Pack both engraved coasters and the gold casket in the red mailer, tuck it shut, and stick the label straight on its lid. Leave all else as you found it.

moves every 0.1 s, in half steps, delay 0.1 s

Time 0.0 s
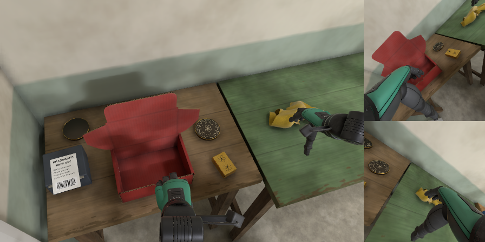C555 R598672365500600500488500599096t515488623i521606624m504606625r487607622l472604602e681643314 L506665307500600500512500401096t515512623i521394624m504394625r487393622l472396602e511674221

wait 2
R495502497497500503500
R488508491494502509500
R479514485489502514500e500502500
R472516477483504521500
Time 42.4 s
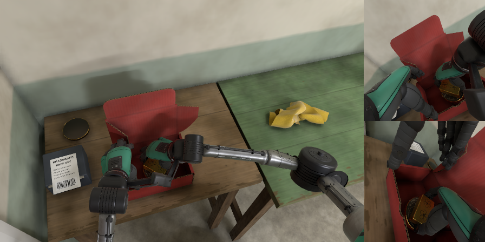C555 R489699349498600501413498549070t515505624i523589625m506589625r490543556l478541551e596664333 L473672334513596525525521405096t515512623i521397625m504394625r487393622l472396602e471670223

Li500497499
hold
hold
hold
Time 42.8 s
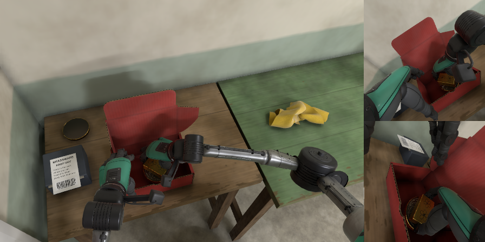C555 R489699349498600501413498549070t515505624i523589625m506589625r490543556l478541551e596664333 L473672328512596523519521404096t515512623i521395625m504394625r487393622l472396602e469671219

hold
L497502503
hold
L497502503
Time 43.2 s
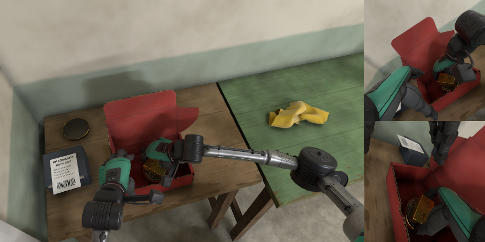C555 R489699349498600501413498549070t515505624i523589625m506589625r490543556l478541551e596664333 L473672328512597523519521404096t515512623i521395624m504394625r487393622l472396602e469671219

hold
hold
R502510498t502517500i500493501m499493500 L500496500513498499500e498508479
R502502498t501506500i500498500m500497500 L502488498527496500500
R502500498t500499500i500501500m500501500 L503484497537492500500
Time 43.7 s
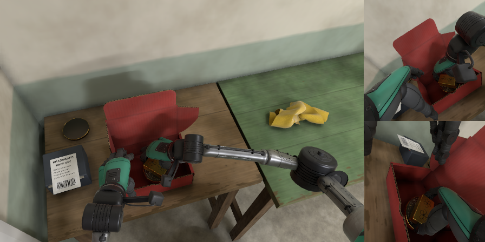C555 R489698349499600501413499549070t515505624i523590625m506590625r490543556l478541551e596663333 L473671328512594532521529407096t515512623i521395624m504394625r487393622l472396602e469672215

R502500498498500498500t500498500 L502484498539492500500
R500498498t500498500i500501500m500501500 L502484500541492501500
R500492500t500498500i500502500m500502500 L503486503541492501500
R500480500t500495500i500505500m500505500r500499501l500499501 L505488507541492501500
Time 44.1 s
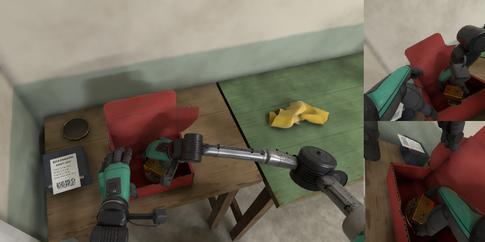C555 R490698348500600500413500549075t515502624i523592625m506592625r490543556l478541551e595663333 L474667329508582557525554420096t515512623i521395624m504394625r487393622l472396602e473681207

R500466500t500492500i500508500m500508500r500499504l501498503 L509492514541494501500
R500446500l500498505 L513496523541494501500
R506430501500502500500t500499500i500501500m500501500r500499507 L519502533541494499500
R542432503501514504500t500496500i500503500m500504500e535478516 L529512545541496499500
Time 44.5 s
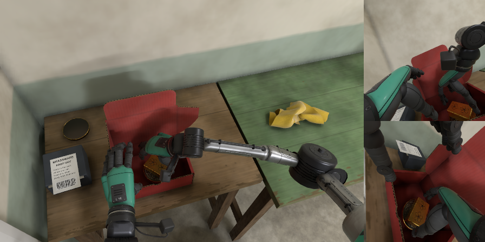C555 R490690348499600500413499549090t515494624i523600625m506599625r490541560l478539555e595661334 L475665334505565576527572436096t515512623i521395624m504394625r487393622l472396602e480687205

R582446508502526511500t500493499i500506500m500508501r500499505l501500502e578486517 L537524555541496499500
R607462516501532513500m500508500r500500502e604492511 L542534561537496500500
R614470521502534511500i500503499m500504500r500500502l501500502e608490502 L540540560531496501500
R615476528502534509500r500500501l500500502e610484496 L521544554518496500500
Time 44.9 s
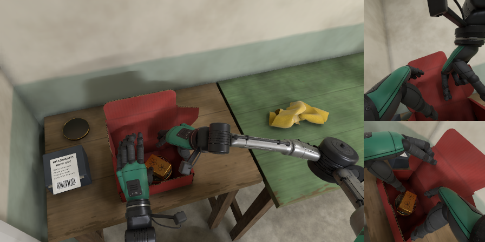C555 R506679351493600502423493564096t515488623i523604625m506606625r490540565l479539557e607658337 L482670345503542591528587459096t515512623i521395624m504394625r487393622l472396602e495696211

R612482533502534511500e609478489 L500548547508498500500
R607486542501536513500e606470483 L489542539
R597488552501536515500l500500501 L492536529
R569492567502534517500 L497532516498500500500
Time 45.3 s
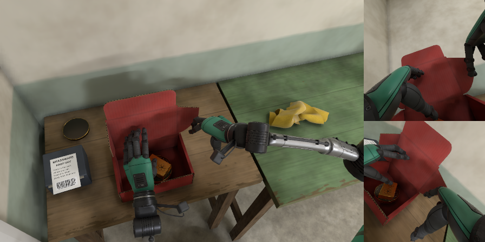C555 R528676359485599506442486581096t515488623i523602625m506606625r490540566l479539559e630654335 L483678355502536593528589465096t515512623i521395624m504394625r487393622l472396602e501696219

R537496574502530517500 L499530506494502499500
R499500569501522513500 L499528504490502500500
R477502556501512506500 L496530507486502499500
R476502534502506502500 L498526510486504499500t498508498
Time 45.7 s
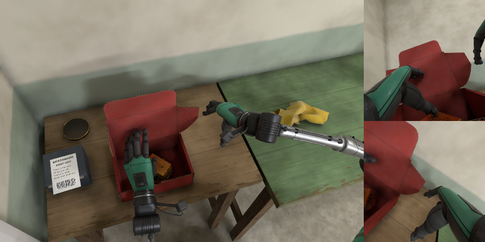C555 R533674373476596511460480589096t515488623i523602626m506606625r490540566l478539560e638651333 L483683356503540592528588461095t517504625i521395624m504394625r487393622l472396602e500695220

R489502514 L498522510486504499500t497513496
L498518508490502500500t495517495
Lt495519494
Lt494522493
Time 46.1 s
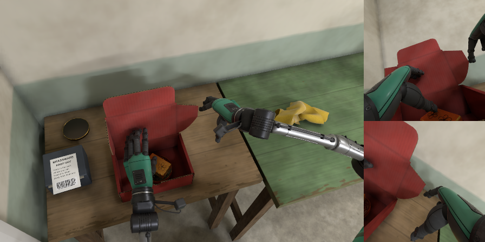C555 R531674375475596512462479590096t515488623i523602626m506606625r490540566l478539560e634653334 L482683357506546589528584454091t518501626i521395624m504394625r487393621l472396602e496693221

Lt494523492
L499520504t493525491
Lt493526490
R497502503 Lt493527489
R497502505 Lt493528488
Lt493529486
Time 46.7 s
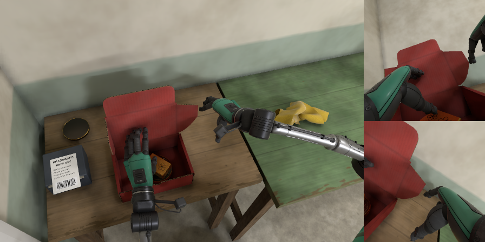C555 R531674375476596512462479590096t515488623i523602626m506606625r490540566l478539560e634653334 L483683357506545589529585455094t517503625i521395624m504394625r487394622l472396602e497693221

Lt493530485
Lt493531485
Lt493532484r500498500
Lt493533483
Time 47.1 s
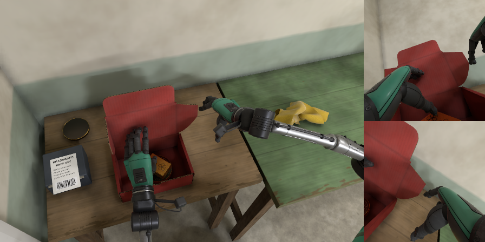C555 R530675376475596512462479590096t515488623i523602626m506606625r490540566l478539560e634653334 L483682358506545589529585455096t516505625i521395624m504394625r487394622l472396602e497693222

Ri500504499r500499505l501500501 Lt493534482
Ri499504499m499500500r499501525l502497513 Lt493535481
Ri498503499m498500500r496527550l499509538 Lt493535481r500499499
Rr497557549l493540547
Rr499559529l491565528
